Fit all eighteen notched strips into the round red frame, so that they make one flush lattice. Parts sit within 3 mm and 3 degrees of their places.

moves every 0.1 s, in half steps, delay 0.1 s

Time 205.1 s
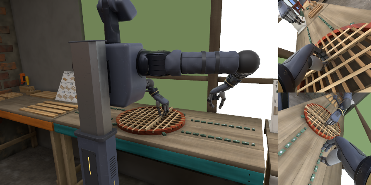C513 R606587519500600500413500550022t515528624i524566626m506565625r491540566l479539560e601518440 L532610553499600498416500554004t515463624i523443625m506444625r490460563l479463555e441541592

L500508500
hold
hold
hold
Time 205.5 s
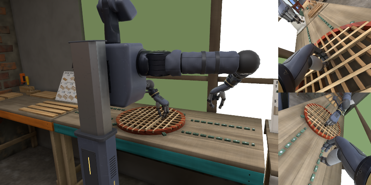C513 R606587519500600500413500550022t515528624i524566626m506565625r491540566l479539560e601518440 L532611553499600498416500554004t515463624i523443625m506444625r490460563l479463555e441541592

Lt501492498i499504499m500504498
Lt501500500i500501500m500501500
L500498500t500501500i500498500m500498500
L498496500t500502500i500497500m500497500
L496490501502494500500t500503500i500496500m500496500
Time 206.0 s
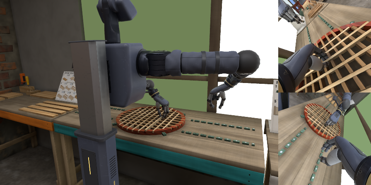C513 R606587519500600500413500550022t515528624i524566626m506565625r491540566l479539560e601518440 L532611553499600498416500554008t516465625i523442626m506442626r490460563l479463555e441541592

L494484501504488497500t500507500i500492500m500492500r500500501l500500501
L489484506i500494500r500500502l500499503
L481490511
L483500509r500500502l500499503
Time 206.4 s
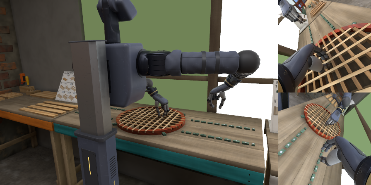C513 R606587519500600500413500550022t515528624i524566626m506565625r491540566l479539560e601518440 L530608554500600500413500550022t515472625i523435626m506435626r490460564l479462557e437539593

L489510506
L496516503r500500501
L500514502
L500508500l500500501
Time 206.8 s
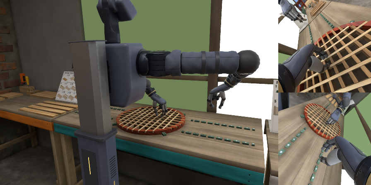C513 R606587519500600500413500550022t515528624i524566626m506565625r491540566l479539560e601518440 L528610555500600500413500550023t516472625i523434626m506434626r490460566l478461559e436540593

L498504500
L498496500t499499500
L498484500t499500499e501486504
L493466505e489472510
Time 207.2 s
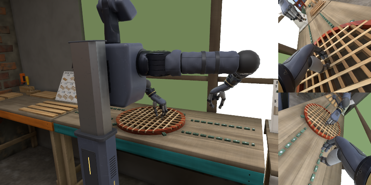C513 R606587519500600500413500550022t515528624i524566626m506565625r491540566l479539560e601518440 L528609555500600500413500550022t515472625i523434626m506434626r490460566l478461560e436539593

L480456513
L447462535
L416474556
L401480566
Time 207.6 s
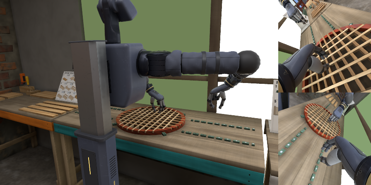C513 R607587519500600500413500550022t515528624i524566626m506565625r491540566l479539560e601518440 L520601561500600500413500550022t515472624i523434626m506434626r490460566l478461560e422533596

L399482568
L399484568e397478486
L401484566
L401482566
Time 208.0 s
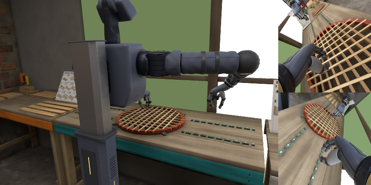C513 R606587519500600500413500550022t515528624i524566626m506565625r491540566l479539560e601518440 L495597578501600500413501550022t515472624i523434626m506434626r490460566l478461560e398529592

L399484568
L400484570
L399484568e434480466
L401484568
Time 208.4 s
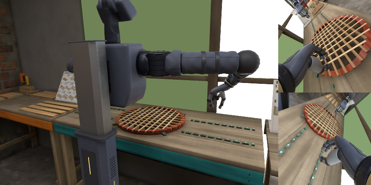C513 R606587519500600500413500550022t515528624i524566626m506565625r491540566l479539560e601518440 L475593591501600500413501550022t515472624i523434626m506434626r490460566l478461560e380526584

L401484568
L399484566
L401482568
L407484565
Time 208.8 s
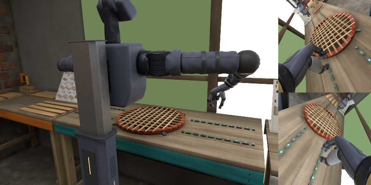C513 R606587519500600500413500550022t515528624i524566626m506565625r491540566l479539560e601518440 L453590606501600500413501550022t515472624i523434626m506434626r490460566l478461560e369524577

L414486558
L432488545
L451492534
L474496518
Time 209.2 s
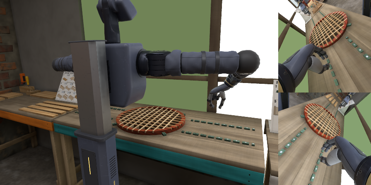C513 R606587519500600500413500550022t515528624i524566626m506565625r491540566l479539560e601518440 L435587617501600500413501550022t515472624i523434626m506434626r490460566l478461560e367523574

L493500505
L500500500
hold
hold
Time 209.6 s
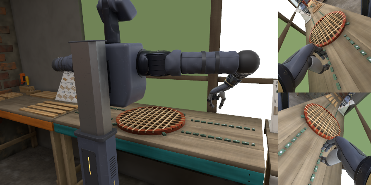C513 R606587519500600500413500550022t515528624i524566626m506565625r491540566l479539560e601518440 L433586619500600500413500550022t515472624i523434626m506434626r490460566l478461560e366523574

hold
hold
hold
hold
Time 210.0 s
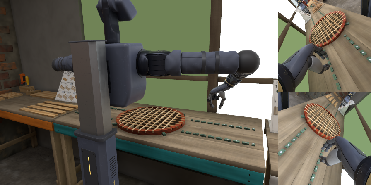C513 R606587519500600500413500550022t515528624i524566626m506565625r491540566l479539560e601518440 L433586619500600500413500550022t515472624i523434626m506434626r490460566l478461560e367523574

hold
hold
hold
hold
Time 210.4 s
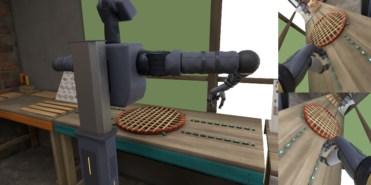C513 R606587519500600500413500550022t515528624i524566626m506565625r491540566l479539560e601518440 L433586619500600500413500550022t515472624i523434626m506434626r490460566l478461560e367523574

done
